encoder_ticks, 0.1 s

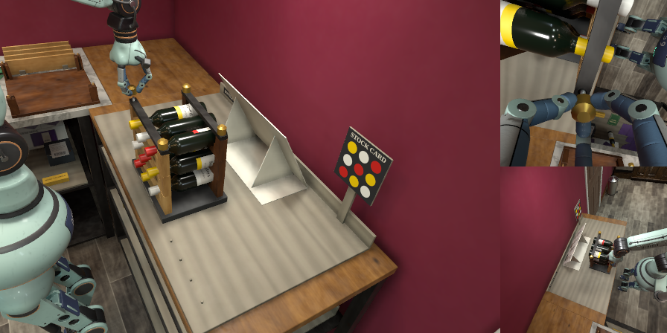R joints -18 -4 112 -2 66 -147, 351 112 319, 0 0 -100, -97 25 0, 19, tips 0 -17 145, 14 9 145, -16 9 145. Torso joints 311. Base. Camera 121 -854 868, 44 62 -65, 86 -50 11
1839,2008,3324,2027,2803,381,19,0,-17,145,14,9,145,-16,9,145,311,0,0,2048

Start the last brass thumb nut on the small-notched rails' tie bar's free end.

1840,2011,3328,2027,2796,381,4,0,6,132,-14,-7,124,13,-8,124,311,0,0,2048
